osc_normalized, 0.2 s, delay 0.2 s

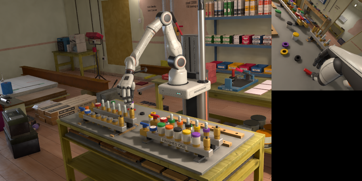R 543 -58 98, 0 0 -100, 92 39 0, 25, tips 21 43 176, 33 89 178, 9 89 178, -14 57 94, -30 56 84. Base. Camera 1916 1473 742, -66 -70 -27, -71 70 -8

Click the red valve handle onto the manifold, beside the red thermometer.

[0.000, -0.001, -0.026, 0.000, 0.000, 0.000, 0.64, 0.000, 0.000, 0.000, 0.000, 0.000, 0.000, 0.000, 0.000, 0.000, 0.000, 0.000, 0.000, 0.000, 0.000, 0.000, 0.000, 0.000, 0.000]
